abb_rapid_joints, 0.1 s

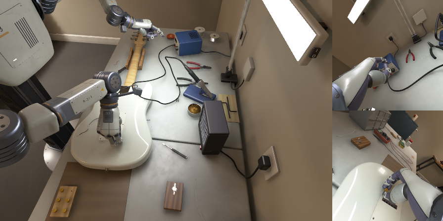R joints 85 21 -105 100 66 -107 153, 507 -121 82, 0 1 -100, 30 -95 -1, 7, tips 13 35 125, 24 54 125, 7 59 125, -10 43 56, -22 42 51. L joints 46 98 -77 135 4 -63 106, 430 464 138, 32 20 -93, -79 -48 -37, 0, tips 33 -78 94, 29 -110 121, 5 -40 64, -10 -37 59, -22 -37 54. Torso joints 641. Base. Camera 791 -405 716, -19 58 -79, 95 31 0
T_ROB_R: MoveAbsJ [84.6,20.7,-104.9,99.7,65.5,-107.3,153.3], vmax, fine, tool0;
T_ROB_R: g_MoveTo 6.7;
T_ROB_R: Set_thumb [13.5,35.0,124.5];
T_ROB_R: Set_index [23.8,53.9,124.7];
T_ROB_R: Set_middle [6.5,59.3,125.0];
T_ROB_R: Set_ring [-10.4,42.7,56.0];
T_ROB_R: Set_little [-21.8,41.7,51.2];
T_ROB_L: MoveAbsJ [45.8,98.2,-77.5,134.9,4.4,-63.5,105.6], vmax, fine, tool0;
T_ROB_L: g_MoveTo 0.0;
T_ROB_L: Set_thumb [33.0,-78.1,94.4];
T_ROB_L: Set_index [29.2,-110.4,121.0];
T_ROB_L: Set_middle [5.3,-40.4,64.0];
T_ROB_L: Set_ring [-10.0,-37.3,59.0];
T_ROB_L: Set_little [-21.9,-37.2,54.0];
Set_torso [641.2];
Set_base [0.0,0.0,0.0];

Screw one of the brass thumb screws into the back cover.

T_ROB_R: MoveAbsJ [87.4,23.8,-109.3,106.7,58.6,-100.3,142.4], vmax, fine, tool0;
T_ROB_R: g_MoveTo 17.3;
T_ROB_R: Set_thumb [14.5,30.4,124.0];
T_ROB_R: Set_index [24.3,62.5,124.7];
T_ROB_R: Set_middle [6.6,64.5,125.1];
T_ROB_R: Set_ring [-9.9,40.7,58.5];
T_ROB_R: Set_little [-21.8,41.2,53.2];
T_ROB_L: MoveAbsJ [45.7,98.1,-77.7,134.9,3.9,-63.7,105.9], vmax, fine, tool0;
T_ROB_L: Set_thumb [33.2,-78.3,94.8];
T_ROB_L: Set_index [29.1,-110.7,120.7];
T_ROB_L: Set_middle [5.3,-40.4,63.9];
T_ROB_L: Set_ring [-10.1,-37.4,58.8];
T_ROB_L: Set_little [-21.7,-37.0,54.4];
Set_torso [643.6];
Set_base [0.0,0.2,0.0];
